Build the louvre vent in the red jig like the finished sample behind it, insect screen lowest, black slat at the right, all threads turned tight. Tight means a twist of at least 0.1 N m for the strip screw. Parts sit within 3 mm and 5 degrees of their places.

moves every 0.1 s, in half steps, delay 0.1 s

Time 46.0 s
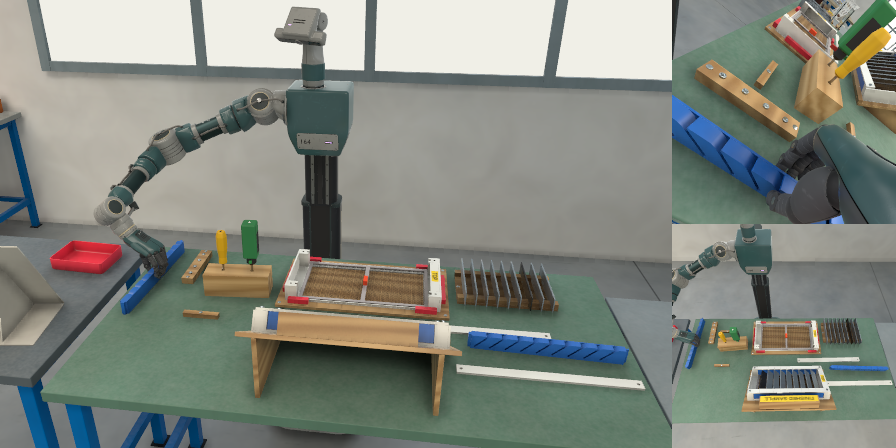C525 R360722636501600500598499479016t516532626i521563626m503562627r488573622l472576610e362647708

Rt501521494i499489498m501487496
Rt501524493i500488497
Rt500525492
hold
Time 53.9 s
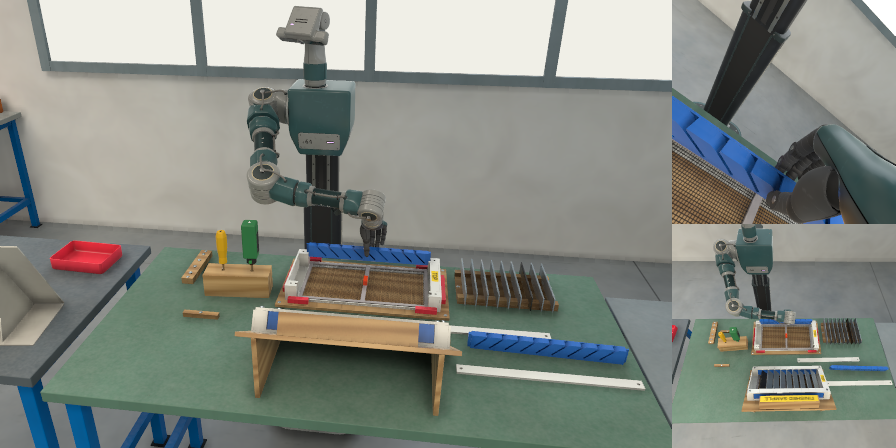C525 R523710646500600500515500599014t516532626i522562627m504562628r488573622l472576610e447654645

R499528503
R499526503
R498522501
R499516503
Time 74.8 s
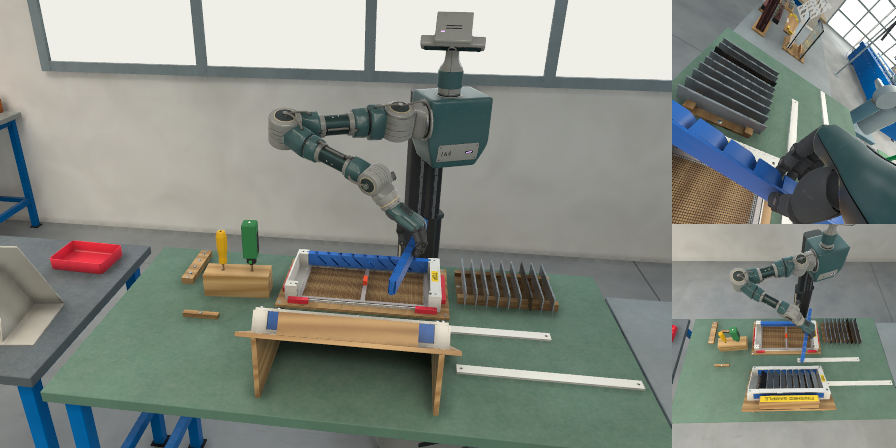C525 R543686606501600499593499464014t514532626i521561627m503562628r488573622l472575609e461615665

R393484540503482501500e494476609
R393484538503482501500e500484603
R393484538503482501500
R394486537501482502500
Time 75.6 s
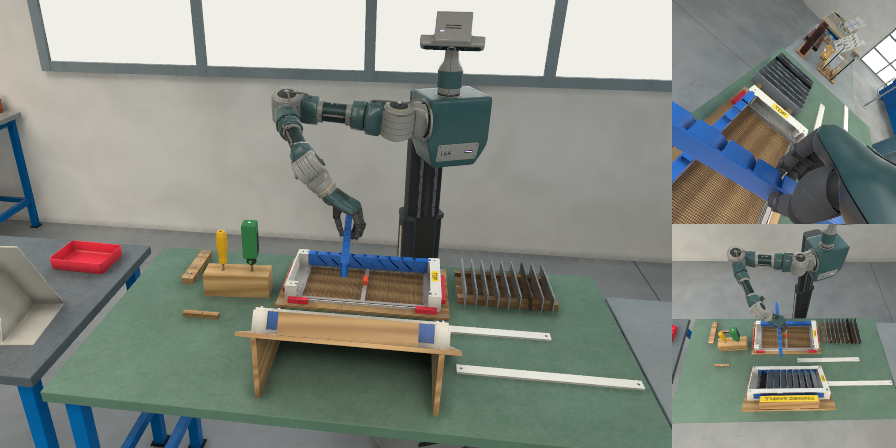C525 R502681619501600499600499496014t514532626i521561627m503562628r488573622l472575609e462610692

R487506483501458502500
R495506481501460502500
R497508482501460502500
R499506481501460502500
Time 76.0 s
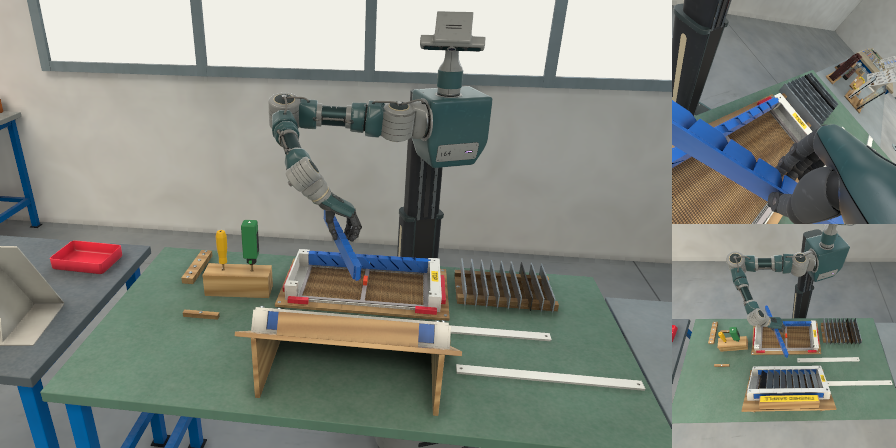C525 R500682615500600500597500525014t514532626i521561627m503562628r488573622l472575609e461612681

R499506481501460502500
R500506483500460500500
R500506483500460500500
R500506483500460500500
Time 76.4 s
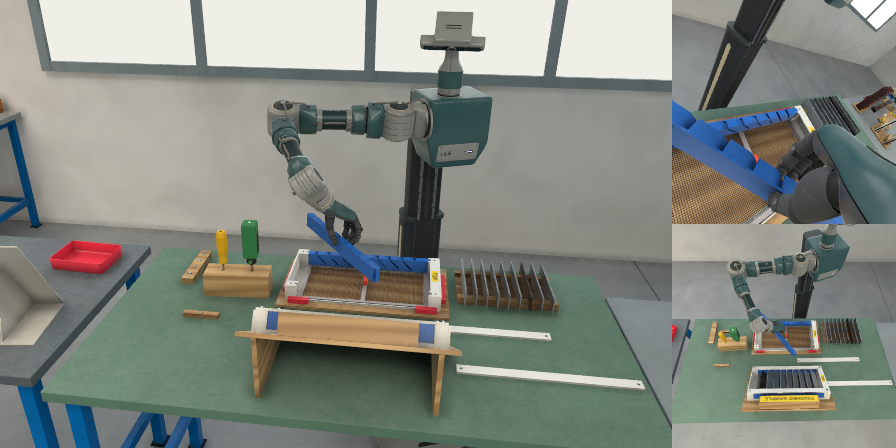C525 R500684611500600500586500551014t514532626i521561627m503562628r488573622l472575609e461614670

R500506483501460502500
R498506484501460502500
R498506484500460500500
R498506484498460501500
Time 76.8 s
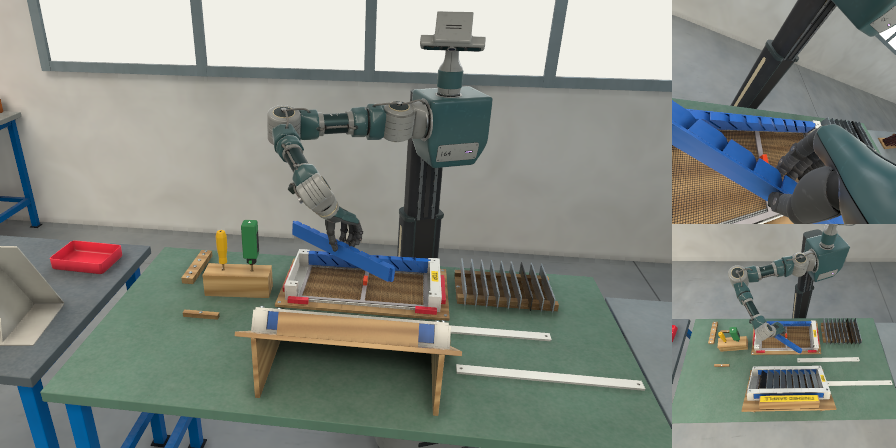C525 R499686607500600500568500574014t514532626i521561627m503562628r488573622l472575609e462617660

R500506483498460501500
R500504483501460502500
R498506484501460502500
R498506484500460500500
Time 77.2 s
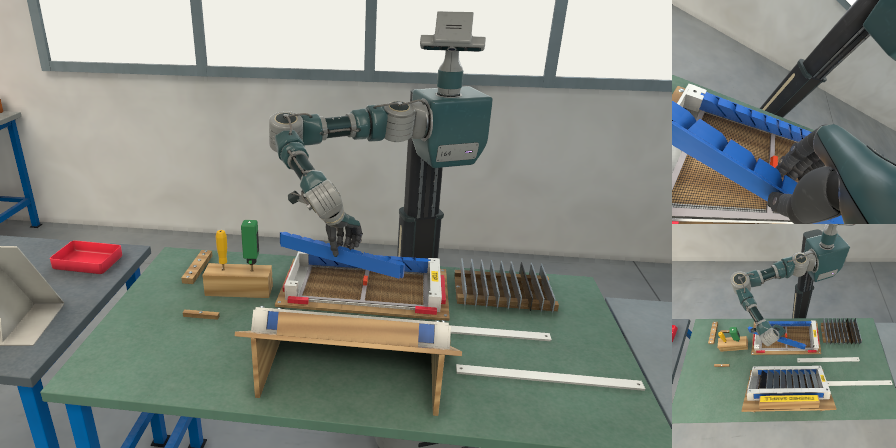C525 R499687603500600500544500590014t514532626i521561627m503562628r488573622l472575609e464619652

R499506485500460500500
R501504485500462500500
R500504487498468501500
R501502491498476501500
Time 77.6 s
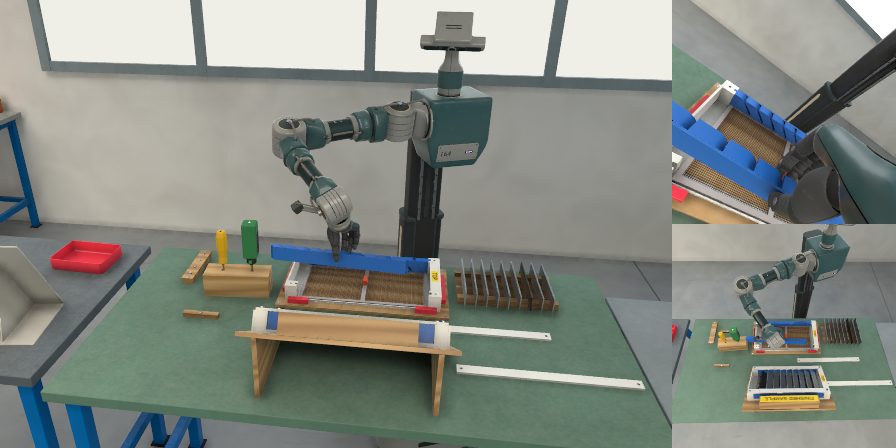C525 R498689600500600500519500598014t514532626i521561627m503562628r488573622l472575609e466620645

R501500497
hold
hold
R526512501503502501500
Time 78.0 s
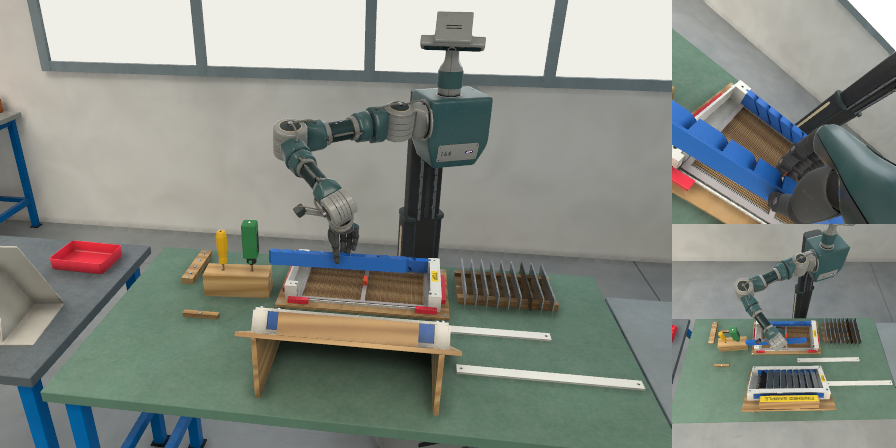C525 R498689599500600500514500599014t514532626i521561627m503562628r488573622l472575609e467621644

R551530498504504500500e516506462
R575548495504506500500
R579556494504508500500
R558556500
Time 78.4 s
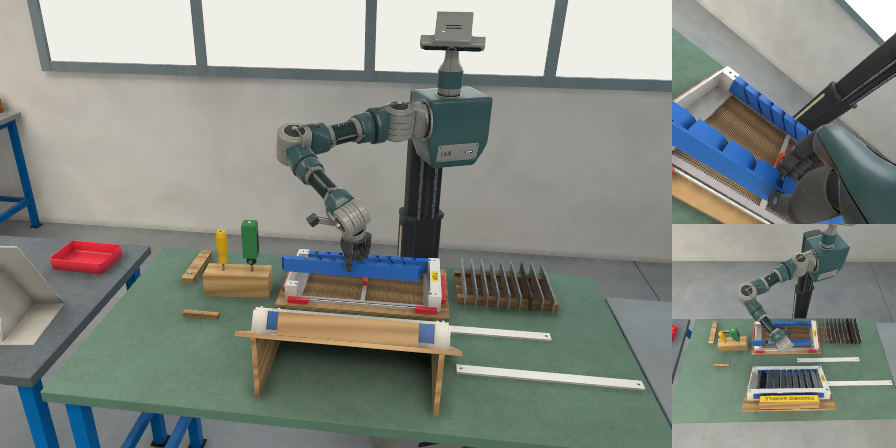C525 R511698598499600503517497598014t514532626i521561627m503562628r488573622l472575609e472623635

R526548501
R505530502
R501516504500500500500
R502504506
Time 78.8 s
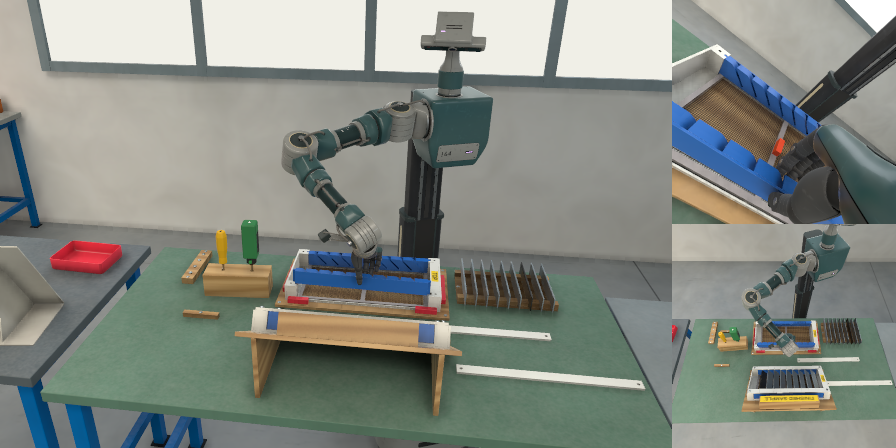C525 R514706598499600504518496598014t514532626i521561627m503562628r488573622l472575609e474626632

R503502507
R504500509
R504500511
R507502508499500498500
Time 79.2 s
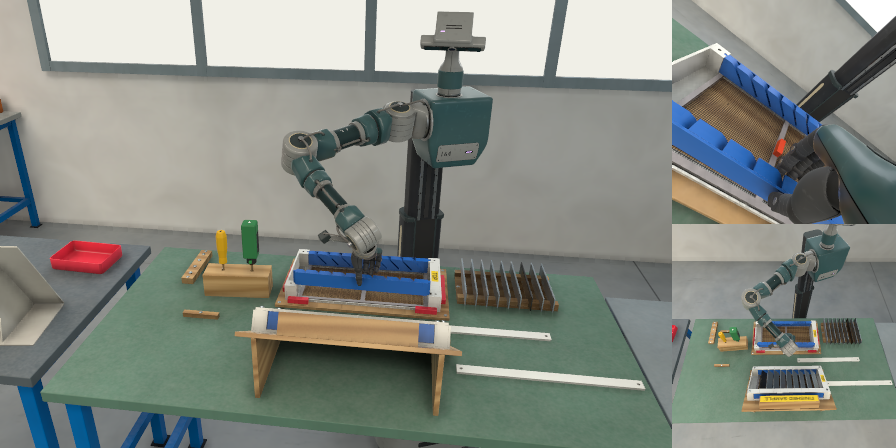C525 R514707599499600504518496598014t514532626i521562627m503562628r488573622l472575609e473626632

R510504503
R508506499499500498500
R507506497499500498500
R507506495
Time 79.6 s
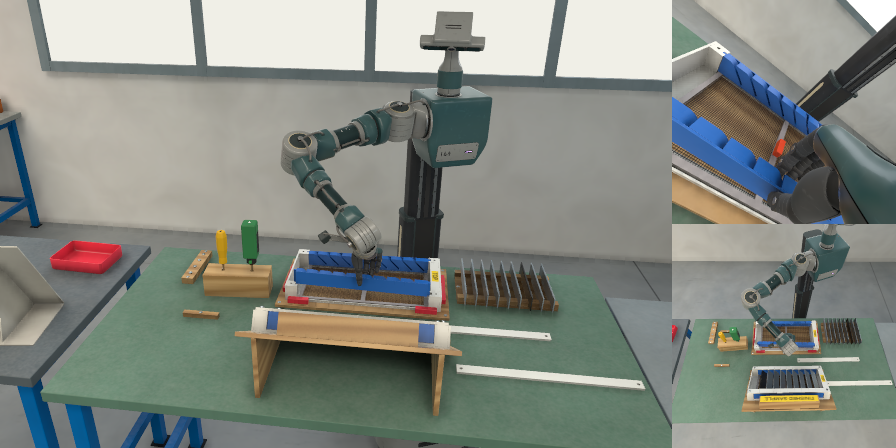C525 R515707599500600504519496598014t515532626i521562627m503562628r488573622l472575609e474627632

R506504493499500498500
R506502493
R505502496
R505504502
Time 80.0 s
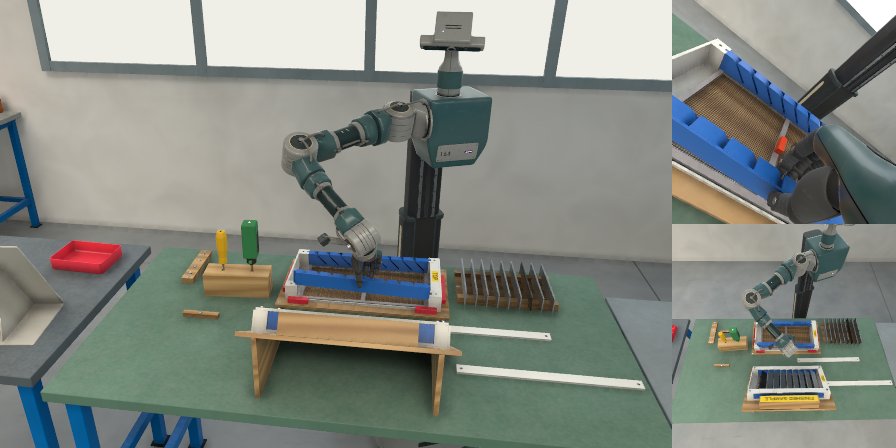C525 R514708598501600504518496598014t515533626i521562627m503562628r488573622l472575609e474627631

R505508507
hold
hold
hold
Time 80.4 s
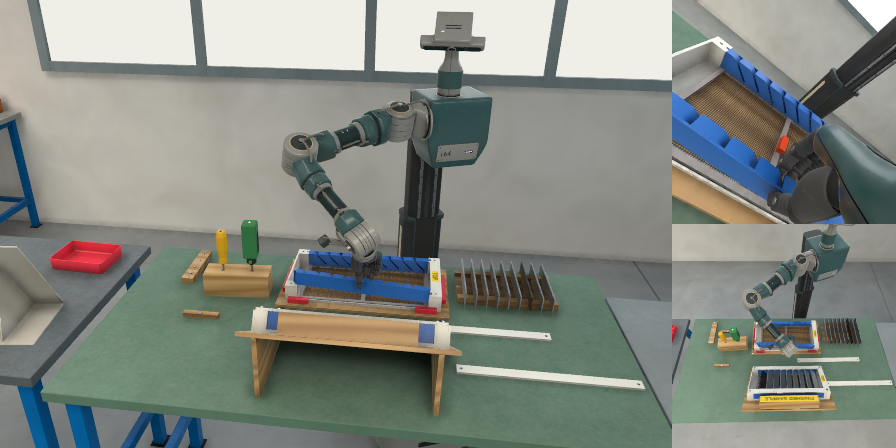C525 R514709598501600504518496598014t515532626i521562627m503562628r488573622l472575609e474627632

R503482503
R497460503
R481442505
R459434509
R442434511
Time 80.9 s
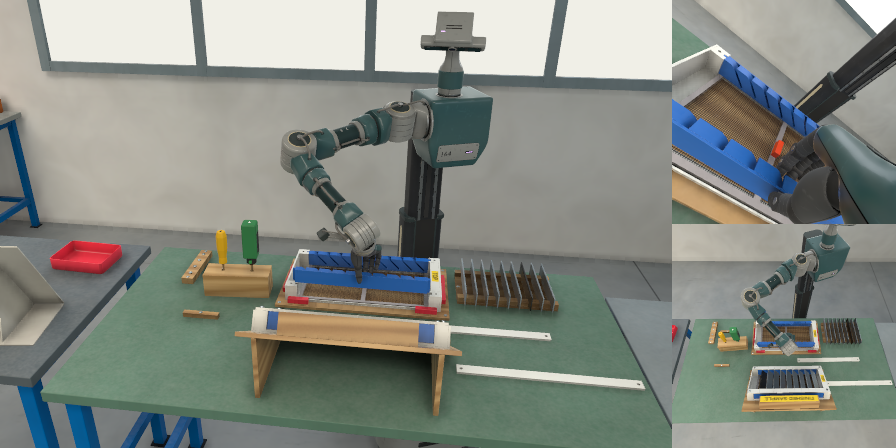C525 R512701599501600503518497598014t514533626i521562627m503562628r488573622l472575609e471624636

R436440511
R448454509
R464466507
R484482504
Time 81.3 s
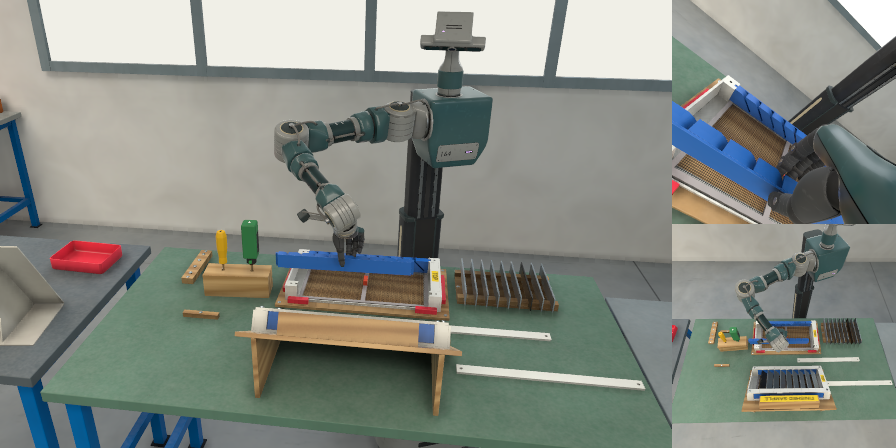C525 R500691601502600503518497598014t514533626i521562627m503562628r488573622l472575609e467621644

R497492503
hold
hold
hold
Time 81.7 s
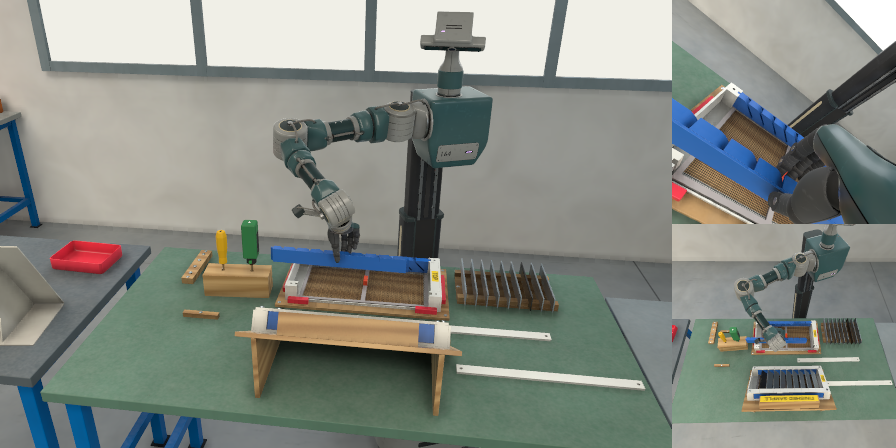C525 R499689601501600503518496598014t514533626i521562627m503562628r488573622l472575609e467621644

hold
R525514499
R549530494500498500500
R573548490503498501500
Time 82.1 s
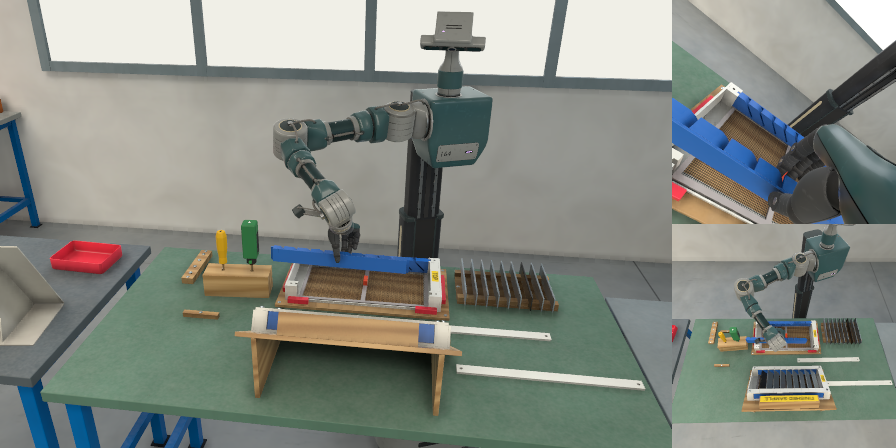C525 R502691600501600503518496598014t514533626i521562627m503562628r488573622l472575609e468622641

R576556486503498501500
R556556490e527518453
R526548496
R507530502
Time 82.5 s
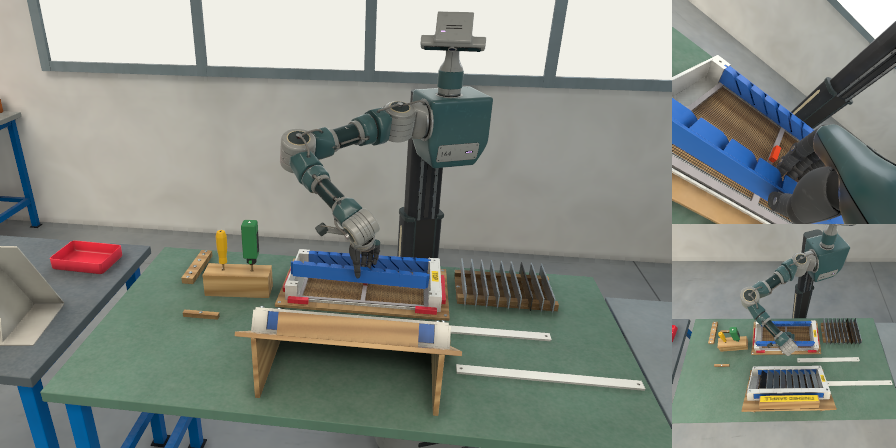C525 R514703597500600505517495598014t514533626i521562627m503562628r488573622l472575609e474626632

R501516504
R502504506
R504502509
R502500512
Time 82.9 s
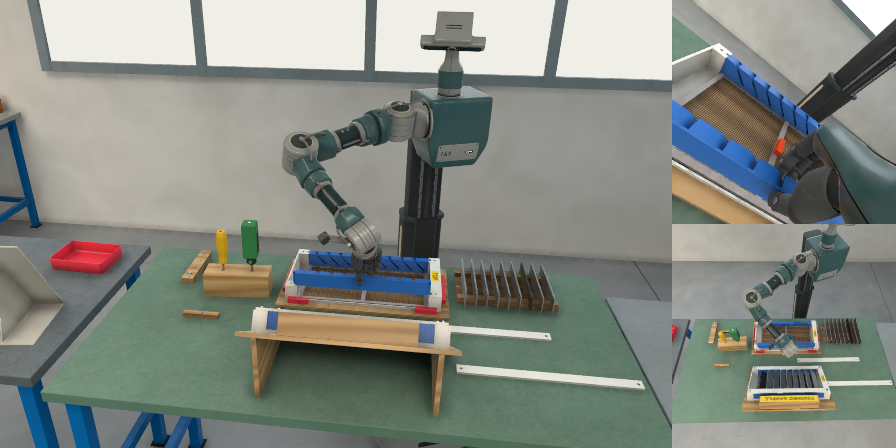C525 R514706598501600505517495598014t514533626i521562627m503562628r488573622l472575609e474627632

R502500510499500498500
R507502506
R510504503499500498500
R509504501499498498500
